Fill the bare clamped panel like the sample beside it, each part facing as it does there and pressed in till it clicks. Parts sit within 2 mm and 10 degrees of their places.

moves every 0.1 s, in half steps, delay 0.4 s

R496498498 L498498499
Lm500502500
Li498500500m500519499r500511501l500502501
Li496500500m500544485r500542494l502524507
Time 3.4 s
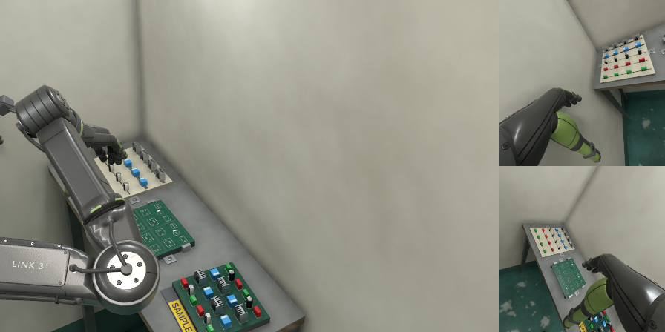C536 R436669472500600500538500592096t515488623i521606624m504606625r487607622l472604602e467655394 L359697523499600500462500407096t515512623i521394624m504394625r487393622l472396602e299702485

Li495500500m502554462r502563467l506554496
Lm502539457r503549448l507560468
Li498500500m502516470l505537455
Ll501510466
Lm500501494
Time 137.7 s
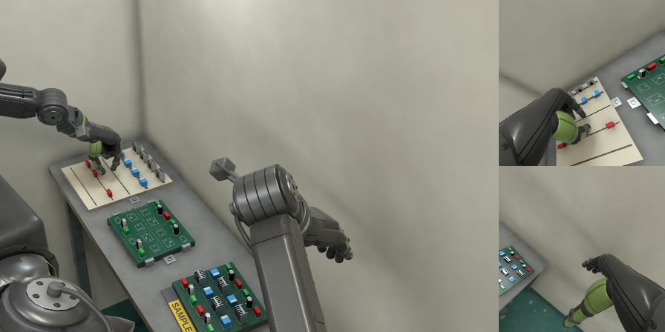C536 R530656405500600500573500568096t515488623i521606624m504606625r487607622l472604602e526642321 L423717544503600496423500436005t515468624i516439625m507456574r490460566l478461560e339643499

L499502497
hold
hold
hold
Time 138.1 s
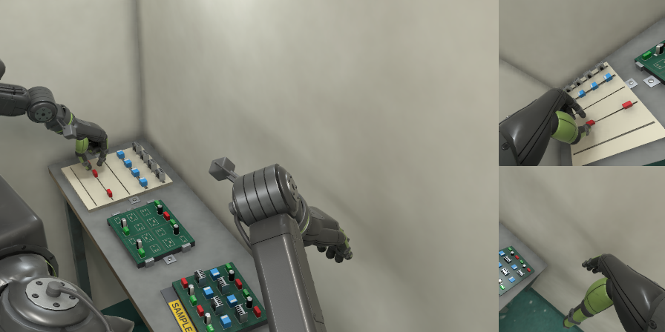C536 R530656405500600500573500568096t515488623i521606624m504606625r487607622l472604602e526642321 L415720551499600500423499436005t515468624i516439625m507456574r490460566l478461560e338642498

hold
L502498496
hold
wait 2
L499506497500502500500
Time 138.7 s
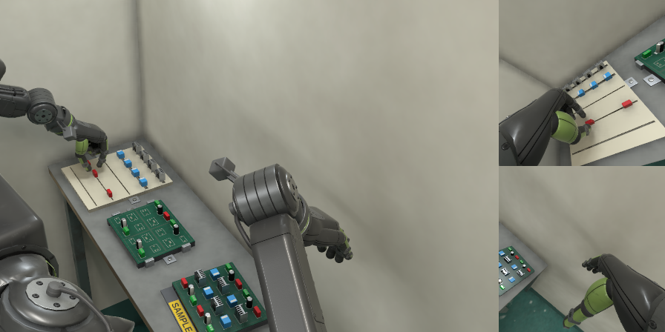C536 R530656405500600500573500568096t515488623i521606624m504606625r487607622l472604602e526642321 L415721550499600500423499436005t515468624i516439625m507456574r490460566l478461560e338642498

L499514497501504498500
L499516497
L498510499
L498506499e506494506
L499502497t500495500i500504500e506494506
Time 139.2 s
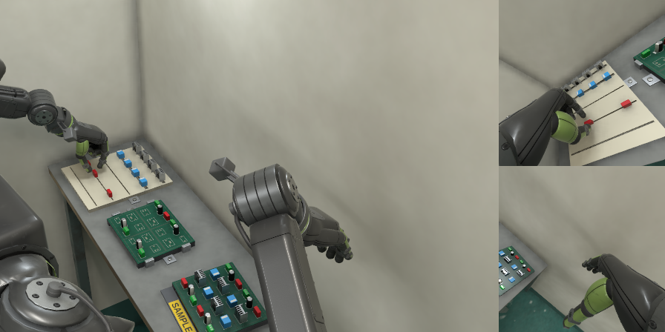C536 R530656405500600500573500568096t515488623i521606624m504606625r487607622l472604602e526642321 L415722550499600500422499437005t515468624i516439625m507456574r490460566l478461560e338643498

L500498500502498501500e504502502
L499498497500496500500t500495500i500505500
Lt499495500i500505500
Lt500498499i500502499
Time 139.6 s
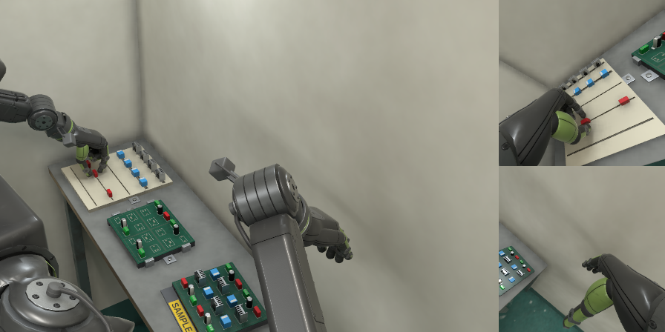C536 R530656405500600500573500568096t515488623i521606624m504606625r487607622l472604602e526642321 L415725550500600500422500437005t515468624i516439625m507456574r490460566l478461560e339643499

L498500499t501494498i501506498m500500499r500500499l500500499
Lt501490496i502510496m500500497r500500497l501500497
Lt501489496i502511496
Lt501489496i502511496m500500497r500500497l501499497
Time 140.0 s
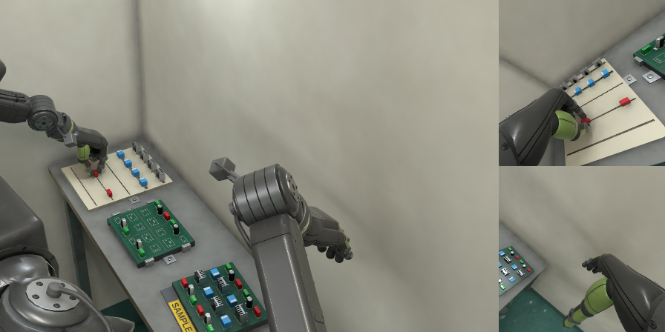C536 R530656405500600500573500568096t515488623i521606624m504606625r487607622l472604602e526642321 L415725550500600500423500436000t515463625i516443626m507456574r490460566l478461560e339643499

Lm500500497r500500497
Lm500500497l500500498
Lm500500497r500500497l500500498
L501494498
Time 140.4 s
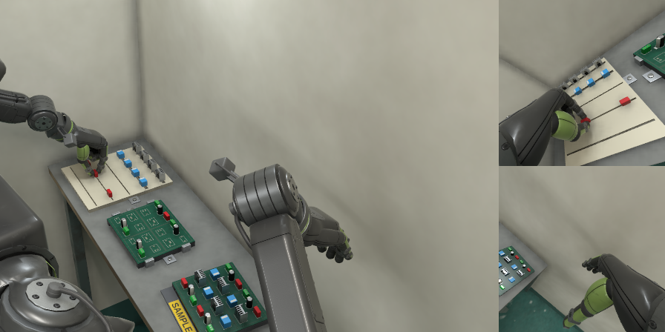C536 R530656405500600500573500568096t515488623i521606624m504606625r487607622l472604602e526642321 L415725550500600500423500436000t515462624i516444625m507456571r490460563l479461557e339643499

L502486496m500500497r500500497l500499498
L502470492
L506460485m500500497r499499498l500499498
L517464464
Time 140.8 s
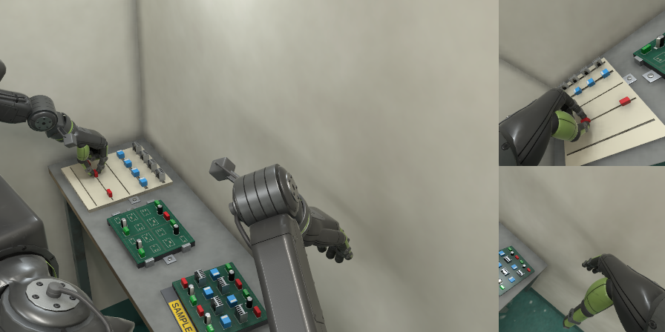C536 R530656405500600500573500568096t515488623i521606624m504606625r487607622l472604602e526642321 L415725550500600500423500436000t515462624i516444625m507456567r491460560l479460554e339643499

L529476441
L541488420m500499499r500498499l500499499
L549494404
L554498395499502502500
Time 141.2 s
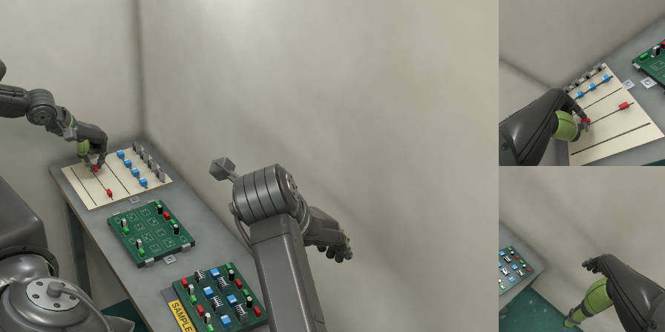C536 R530656405500600500573500568096t515488623i521606624m504606625r487607622l472604602e526642321 L416719548500600500423500436000t515462624i516444625m507456564r490459557l479459552e338641498

L554498395
L548502401
L541506415
L530512439
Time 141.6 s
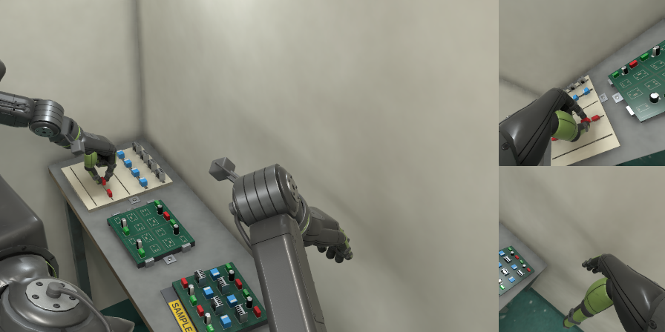C536 R530656405500600500573500568096t515488623i521606624m504606625r487607622l472604602e526642321 L426717530500600500423500436000t515462624i516444625m507455563r490458556l478458551e337641498

L518516462
L508516481
L501510494
Le503494504
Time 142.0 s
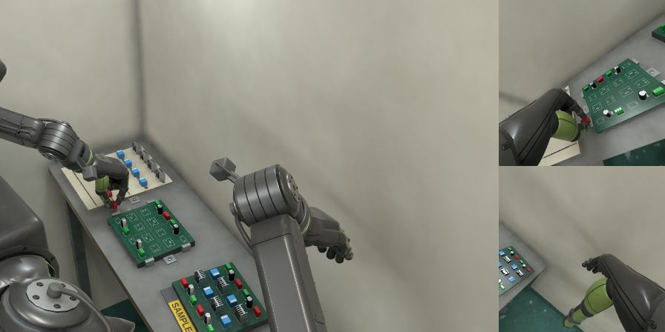C536 R530656405500600500573500568096t515488623i521606624m504606625r487607622l472604602e526642321 L436719510499600500423499437000t515462624i516444625m507455563r490457556l478458551e343648500

hold
hold
hold
hold
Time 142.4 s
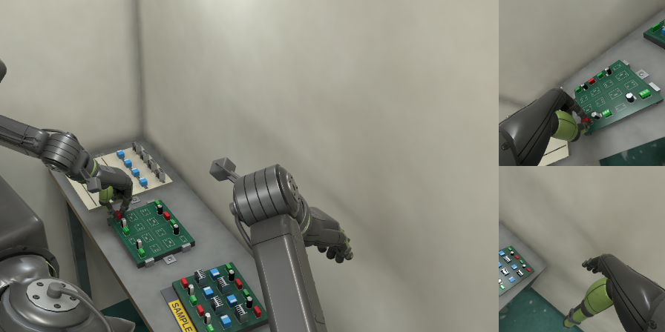C536 R530656405500600500573500568096t515488623i521606624m504606625r487607622l472604602e526642321 L438722507499600500423499437000t515462624i516444625m507455563r490457556l478458551e346652501

hold
L497498501
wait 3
L498502499503504495500
L497506496505506491500
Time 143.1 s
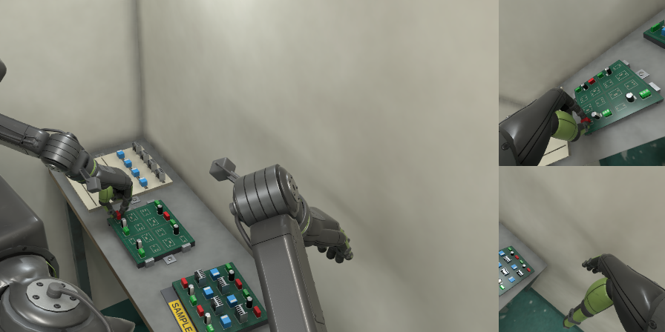C536 R530656405500600500573500568096t515488623i521606624m504606625r487607622l472604602e526642321 L438722507499600500422499437000t515462624i516444625m507455563r490457556l478458551e346651501

L497506496
L498504499
Lt502490497
hold
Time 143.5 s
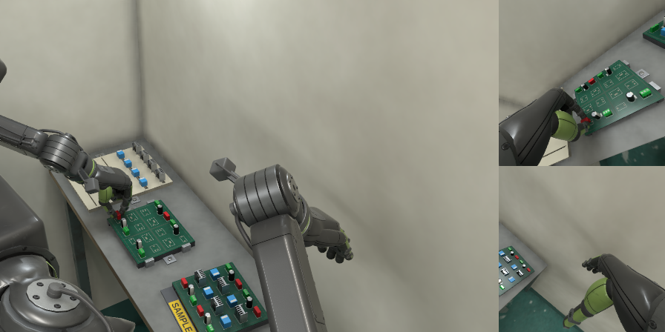C536 R530656405500600500573500568096t515488623i521606624m504606625r487607622l472604602e526642321 L438722507501600501421502438000t515462624i516444625m507455563r490457556l478458551e346650501

hold
L500498496
L497498496
L495498497
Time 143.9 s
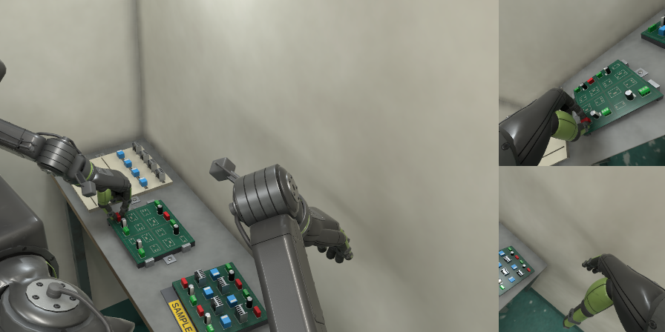C536 R530656405500600500573500568096t515488623i521606624m504606625r487607622l472604602e526642321 L438723507503600502421503439000t516462624i516444625m507455563r490457556l478458551e345651500

L498500499
hold
hold
hold
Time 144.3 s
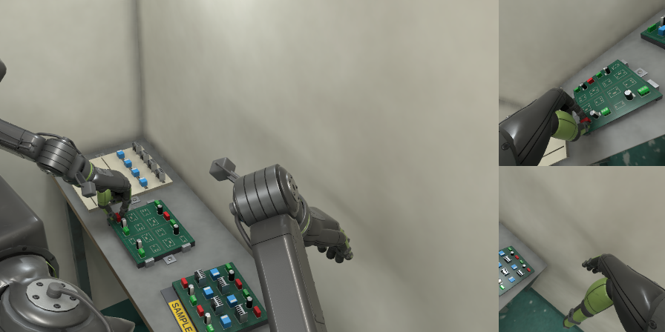C536 R530656405500600500573500568096t515488623i521606624m504606625r487607622l472604602e526642321 L438723507503600502421503439000t516462624i516444625m507455563r490457556l478458551e345651500

L500508500t503481493i503519492m500500501r500500501l500501501
L500516500t504470485i506530484
L498520499t505466482i507532481
L498524499500500500500r500499499l501500500
L498524499t504466483m500500499
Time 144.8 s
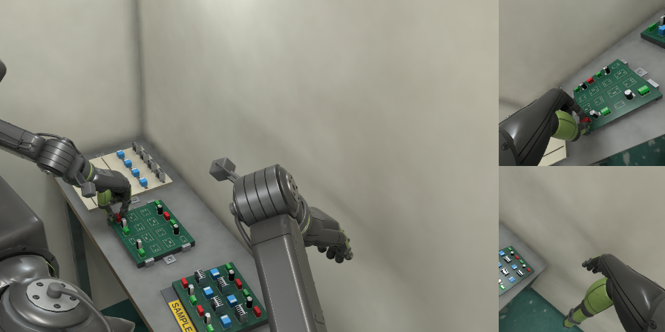C536 R530656405500600500573500568096t515488623i521606624m504606625r487607622l472604602e526642321 L438724507503600502421503439000t516462624i516444625m507455563r490457556l478458551e345651500

L498522499t504466482
L498514499l500500499
L498504499
L498498499499500502500
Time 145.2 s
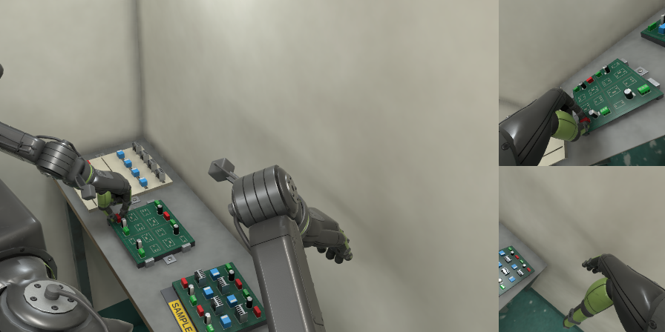C536 R530656404500600500573500568096t515488623i521606624m504606625r487607622l472604602e526642321 L438725507504600503421505439000t516461624i516445625m507455564r490457557l478459552e345652500

L498494499
L498494499
hold
hold
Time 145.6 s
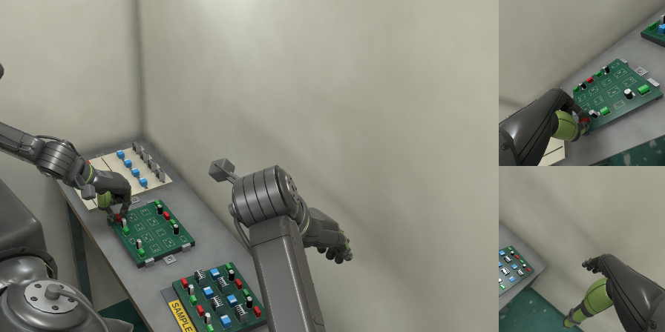C536 R530656405500600500573500568096t515488623i521606624m504606625r487607622l472604602e526642321 L438725507503600502421504439000t515461624i516445625m507455563r490457556l478459551e345652500

Lt502482493i503517493
Lt500501500i500501500
Lt500502500i500498500
Lt500503500i500497500
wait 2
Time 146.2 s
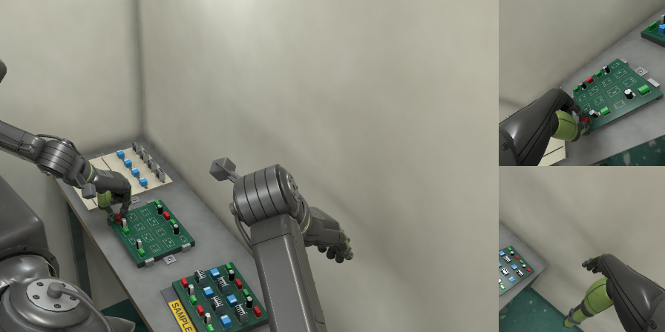C536 R530656405500600500573500568096t515488623i521606624m504606625r487607622l472604602e526642321 L438724507503600502421504439000t516462624i516444625m507455563r490457556l478459551e345651500

L499494497t500502500m500500502r500501502l500501501
L498488499m500503504r500500504l501502505
L494482506i500499500m499500505r500501504l500501504
L490476515502500501500m499502505l500501503
L478476536503498504500m500500507r500503504l500501504
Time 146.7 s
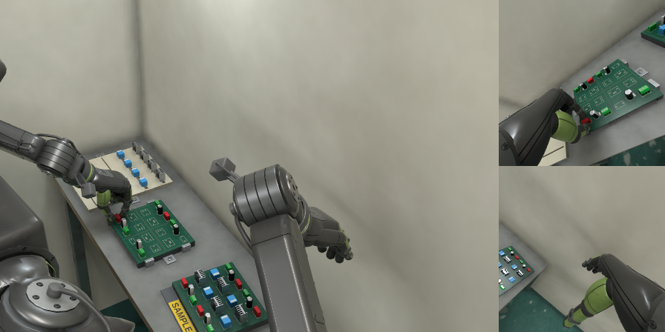C536 R530656405500600500573500568096t515488623i521606624m504606625r487607622l472604602e526642321 L438724507503600502421504439002t515465624i516441625m507455563r490457556l478459551e345651500

L463486564503498504500i499499500r500502504
L450496589504498505500r500501504l501500503
L443498603505498507500m500499502
L440498608505498507500t500501500i500499500r500500502
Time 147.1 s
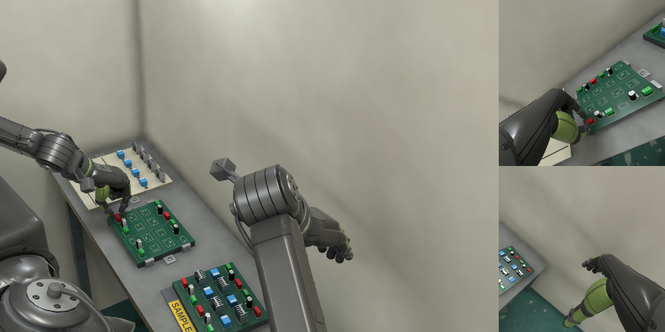C536 R530656405500600500573500568096t515488623i521606624m504606625r487607622l472604602e526642321 L437721509503600503421504439004t515467624i516440625m506457568r490458560l478460555e344649500

L440498608505498507500l500500501
L442498605505498507500
L444498601505498507500
L452502585506498506500
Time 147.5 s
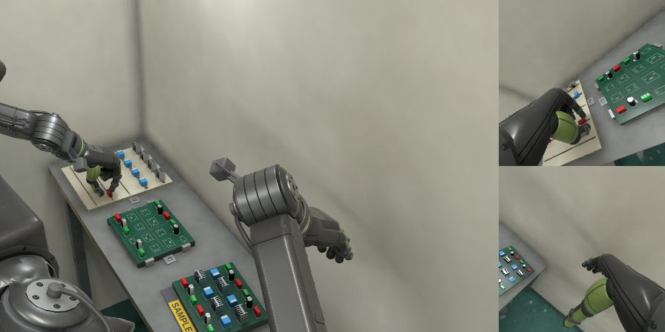C536 R530656405500600500573500568096t515488623i521606624m504606625r487607622l472604602e526642321 L427719527498600506422502438004t515467624i515439625m507457574r490460565l479461559e338643498

L468506560
L479506534503500504500
L491506513
hold
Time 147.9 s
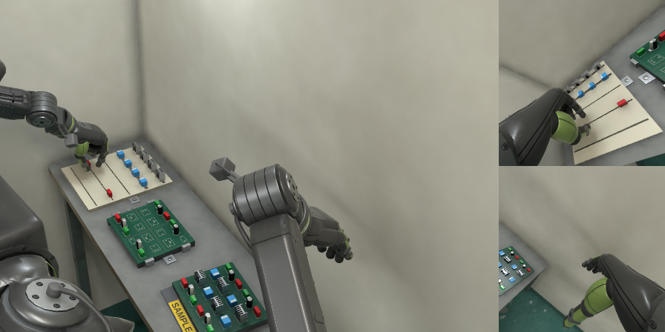C536 R530656405500600500573500568096t515488623i521606624m504606625r487607622l472604602e526642321 L414719550493599508423500436005t515468624i516438625m507456574r490460566l479461560e337641498

L499500497
hold
hold
L499506497
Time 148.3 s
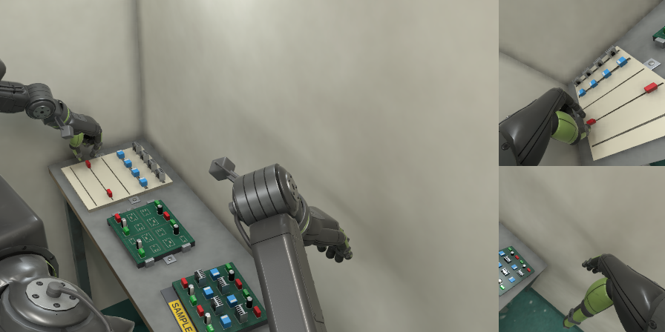C536 R530656405500600500573500568096t515488623i521606624m504606625r487607622l472604602e526642321 L408721560490599510423499436006t515468624i516438625m507456574r490460566l479461560e339642499

L500516496503502499500
L502516496
L501512498500502500500
L498506499
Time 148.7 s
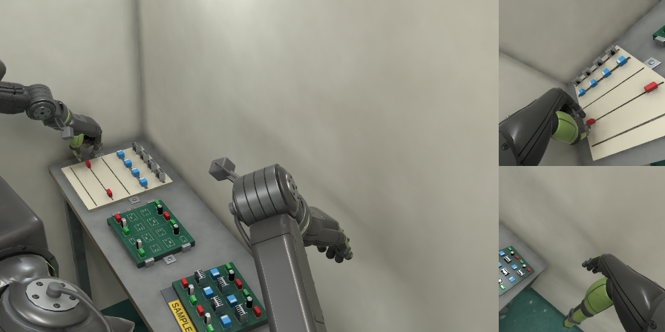C536 R530656405500600500573500568096t515488623i521606624m504606625r487607622l472604602e526642321 L408721560490599511423499436006t515468624i516438625m507456574r490460566l479461560e339642499

L499502497t500496500i500504500
L501500498502498501500
L501498498503496499500t500496500i501505500
L499498497501496498500t500497500i501505500
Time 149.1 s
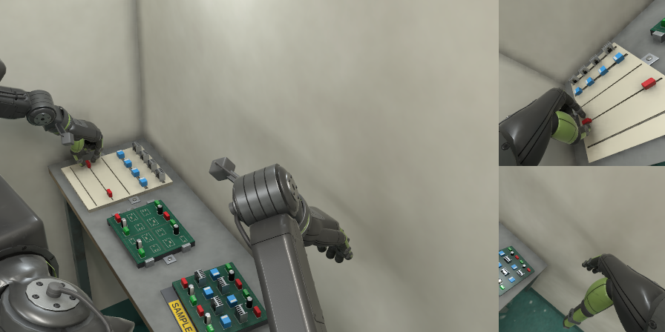C536 R530656405500600500573500568096t515488623i521606624m504606625r487607622l472604602e526642321 L409725560491599511422500437006t515468624i516438625m507456574r490460566l479461560e339644499

Lt500496500
Lt500497499i500503499m500500499
Lt501493497i501507497m500500497r500500498l500499498
Lt501490496i502511496r500500497l501500497
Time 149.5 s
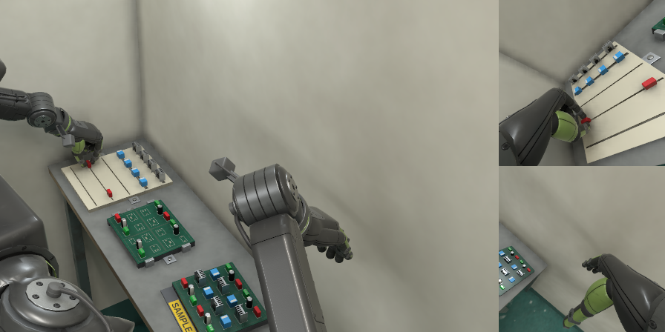C536 R530656405500600500573500568096t515488623i521606624m504606625r487607622l472604602e526642321 L409725560491599512423500436000t515464624i516442626m507456574r490460566l479461560e340644499

Li502510496m500500497l501499497
Lt501490497i502511496m500500497r500500497l501499497
Lm500500497r500500497
Li501510496m500500497r500500497l500500498
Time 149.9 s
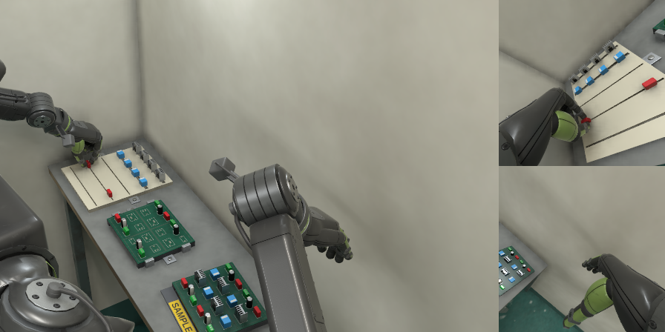C536 R530656405500600500573500568096t515488623i521606624m504606625r487607622l472604602e526642321 L408725560491599512424500435000t515463624i516444625m507456572r490460565l478461559e340644499

hold
L501496498m500500497r500500497l500500498
L501490498
L500474496m500500497r500499498l500499498
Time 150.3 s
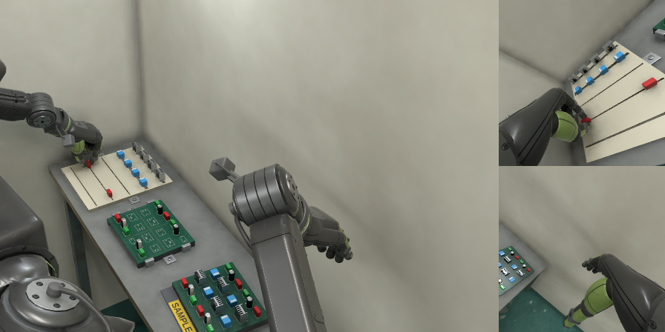C536 R530656405500600500573500568096t515488623i521606624m504606625r487607622l472604602e526642321 L408725560491599512424500435000t515463624i517444625m507456569r490460561l479460555e340644499

L503458490
L514452474m500499498r499499499l500499498
L527460449
L542472425
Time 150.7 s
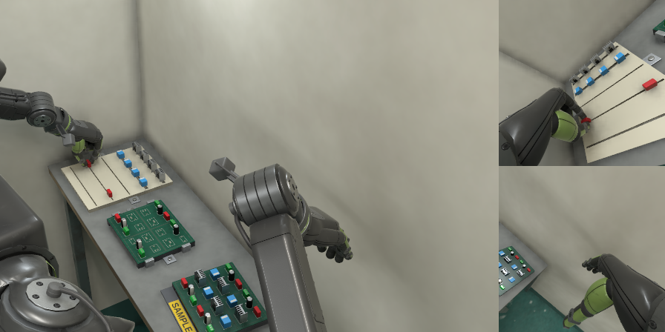C536 R530656405500600500573500568096t515488623i521606624m504606625r487607622l472604602e526642321 L409724560491599511424500435000t515463624i516444625m507456566r491460558l479460553e339644499

L553488406m500500499r500499499e509500505
L561496394e516508508
L563496391e527518512
L561498390497502501500
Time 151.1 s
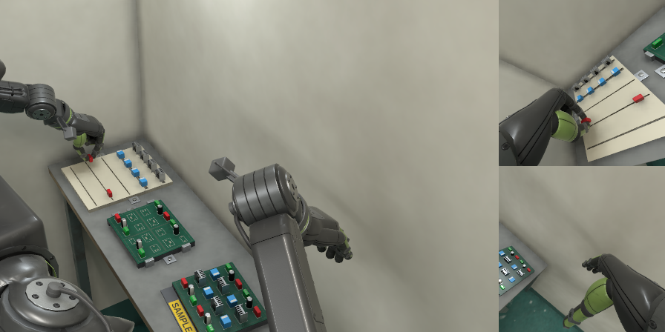C536 R530656405500600500573500568096t515488623i521606624m504606625r487607622l472604602e526642321 L413716552491599512424501435000t515463624i516444625m507455564r490459557l478458551e337641498

L563498391
L563498391
L560498392
L558502395
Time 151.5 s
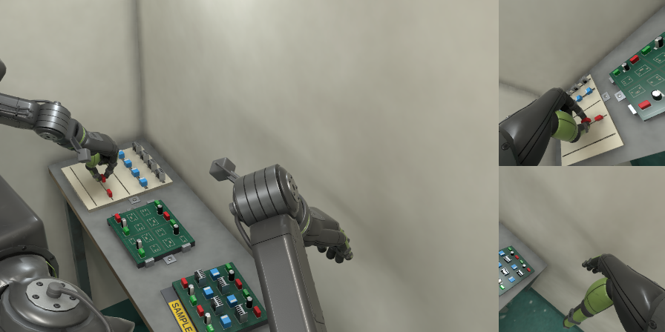C536 R530656405500600500573500568096t515488623i521606624m504606625r487607622l472604602e526642321 L427715529491599512424500436000t515463624i516444625m507455563r490458556l478458551e339642499

L555510402e579552508
L543518423e571544504
L529526450
L513526471
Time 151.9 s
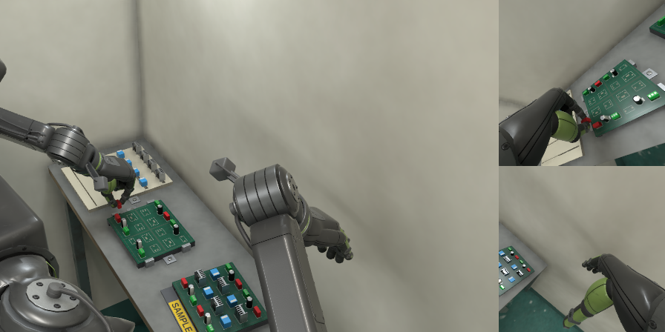C536 R530656405500600500573500568096t515488623i521606624m504606625r487607622l472604602e526642321 L440715506491599511423500436000t515463624i516444625m507455563r490458556l478458551e350651503

L504518488
L499510497
hold
hold
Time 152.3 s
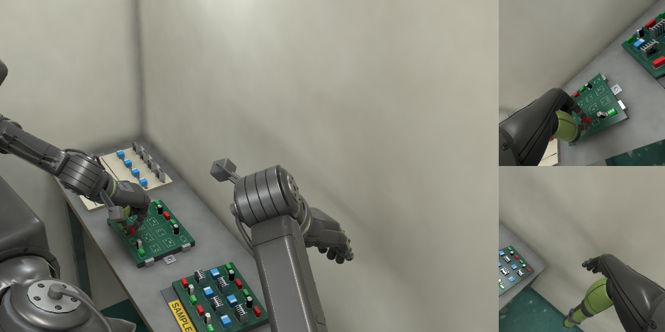C536 R530656405500600500573500568096t515488623i521606624m504606625r487607622l472604602e526642321 L449720491490599511423499436000t515463624i516444625m507455563r490458556l478458551e365661503

hold
L496502498504500497500
L496506498507502495500
L496506498505502496500
hold
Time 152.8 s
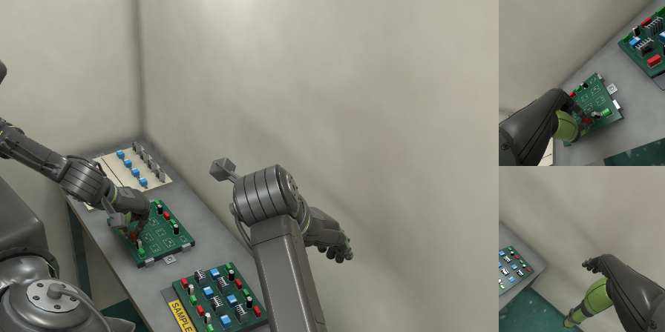C536 R530656405500600500573500568096t515488623i521606624m504606625r487607622l472604602e526642321 L450722491490599510423499436000t515463624i516444625m507455563r490458556l478458551e366663503

L497500501
L499500502
L501498498
L500498496
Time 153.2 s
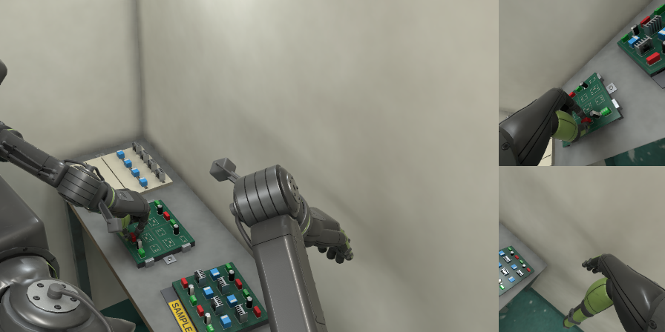C536 R530656405500600500573500568096t515488623i521606624m504606625r487607622l472604602e526642321 L449723491493599513423503437000t515463624i516444625m507455563r490458556l478458551e365664502

L497498496
L494498499
L496500500
L500500500
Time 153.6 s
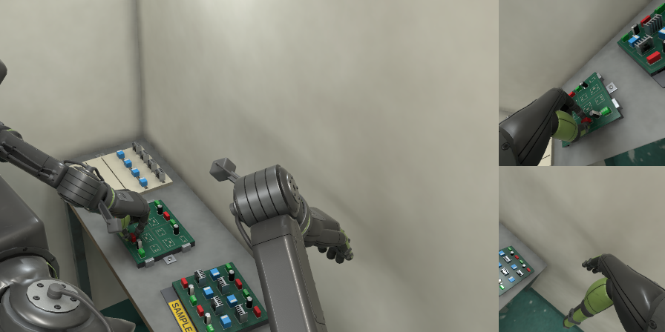C536 R530656405500600500573500568096t515488623i521606624m504606625r487607622l472604602e526642321 L449724491493599513423503437000t515463624i516444625m507455563r490458556l478458551e365664502

hold
hold
hold
L498508499t503481493i503518493m500500501l500500501
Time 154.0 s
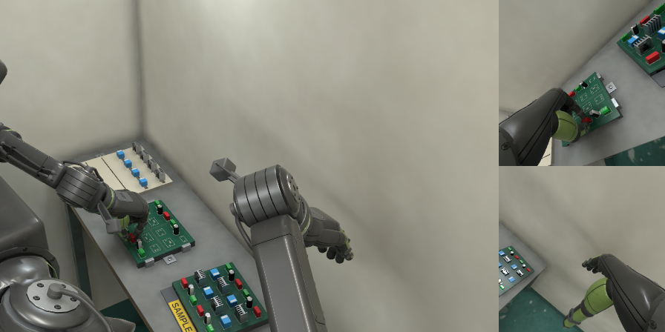C536 R530656405500600500573500568096t515488623i521606624m504606625r487607622l472604602e526642321 L449724491493599514423503437000t515463624i516444625m507455563r490458556l478458551e365664502

L497516501t505470486i506529485r500499501
L497520501t505467483i507532482r500499500
L497524501
Lt505467483i507531481m500500499
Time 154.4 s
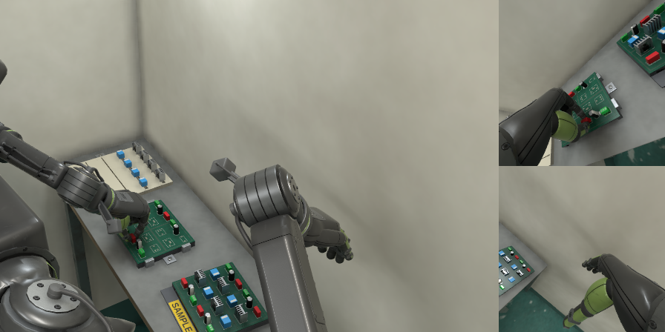C536 R530656405500600500573500568096t515488623i521606624m504606625r487607622l472604602e526642321 L449724491493599514423503437000t515463624i516444625m507455563r490458556l478458551e365665502

Ll500500499
L497512501
L496504500
L498498499
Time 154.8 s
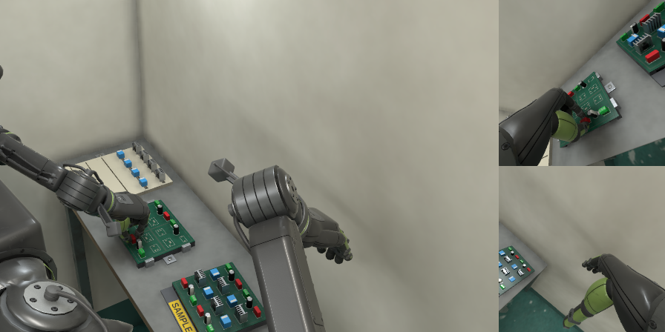C536 R530656404500600500573500568096t515488623i521606624m504606625r487607622l472604602e526642321 L449725491494599514423504437000t515462623i516445625m507455564r490457557l478458552e365665501

L498492499
hold
hold
Lt503474489i505524488
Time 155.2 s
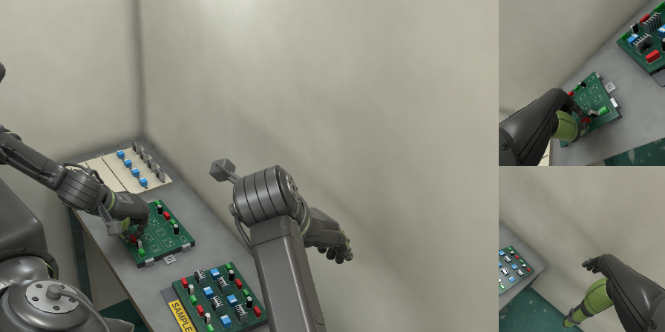C536 R530656405500600500573500568096t515488623i521606624m504606625r487607622l472604602e526642321 L449725491493599514423503437000t515462623i516445625m507455563r490457556l478458551e365665501

Lt501491497i502509497
Lt500501500i500499500
L498494499t500503500i500497500
hold
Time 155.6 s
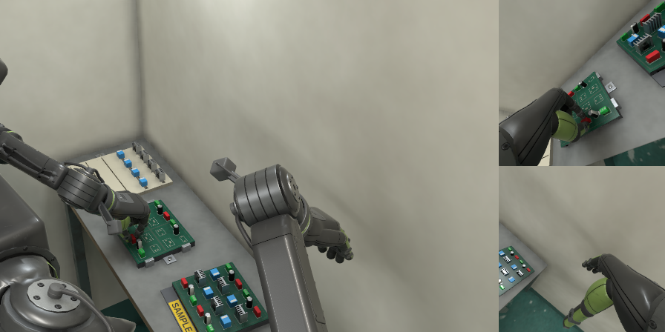C536 R530656405500600500573500568096t515488623i521606624m504606625r487607622l472604602e526642321 L449725491493599513423503437000t515462624i516445625m507455563r490457556l478458551e365665502

hold
L498498499t500501500
L498494499i499499500m500501504r500501502l501501503
L498486499t500501500i499498500r500503504l500501503
L496472503500506500500m499501508r500502506l501502506
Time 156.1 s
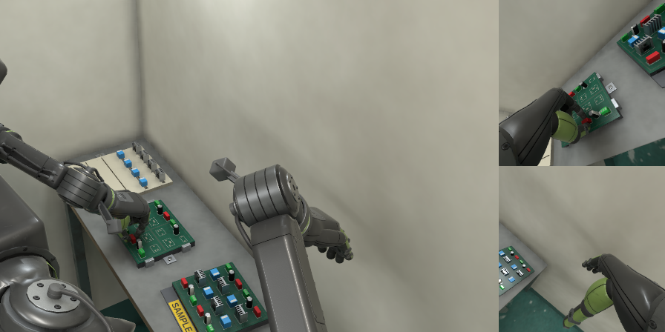C536 R530656405500600500573500568096t515488623i521606624m504606625r487607622l472604602e526642321 L449724491493599514423503437002t515465624i516442625m507455563r490457556l478458551e365665502

L494462508498516499500m499500505r500501504l500501503
L487470516496536498500i500499500m500499504e451446510
L483484523493556496500t500502500i500498500m500500502r500500502l500500502
L480492528492564498500m500500502r500500502
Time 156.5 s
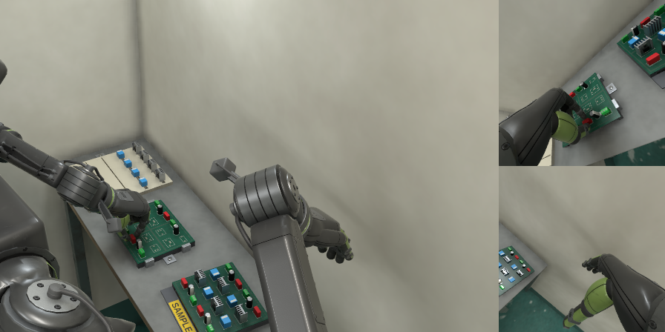C536 R530656405500600500573500568096t515488623i521606624m504606625r487607622l472604602e526642321 L449723491493599513423503437003t515466624i516441625m507456566r490459559l478459553e365664502

L480496528492564498500m500500502r500500502e454436501
L483498527492562498500m500500502r500500502l501500502e473440504
L486498526492554498500e490448506
L488498523494546499500e503464506
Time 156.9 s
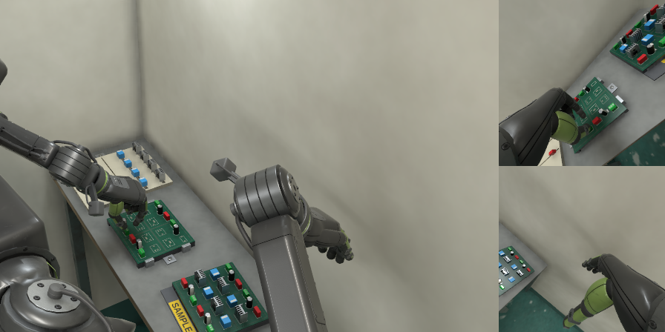C536 R530656405500600500573500568096t515488623i521606624m504606625r487607622l472604602e526642321 L448717494497599512409502459004t515467624i516439625m506456572r490460563l478461556e356654503

L489498521496542500500
L488498518495544502500
L488498518494548503500
L487498520495554502500e525502509
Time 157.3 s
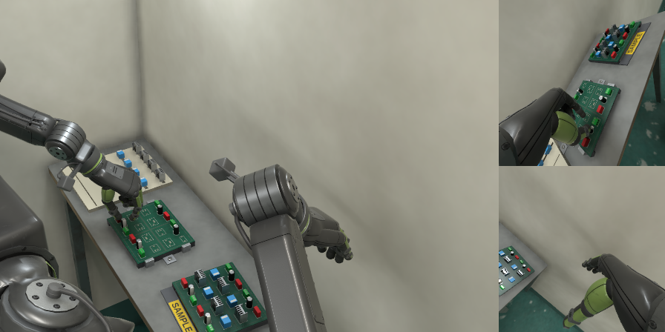C536 R530656405500600500573500568096t515488623i521606624m504606625r487607622l472604602e526642321 L444717499502600507400502502006t515468624i516438625m506456574r490460566l479461559e349642504

L487498520495556502500
L488496527494566503500
L483498532493580505500
L482498538494590508500
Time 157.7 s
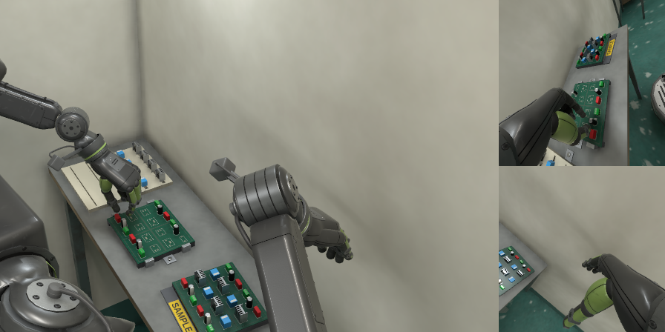C536 R530656405500600500573500568096t515488623i521606624m504606625r487607622l472604602e526642321 L442717505502600502406501534006t515468624i516438625m506456574r490460566l479461559e351640505

L481498540497594510500e609512513
L479498539499594511500e610504507
L479498539501592512500e605502499
L478498536503592511500e593500495
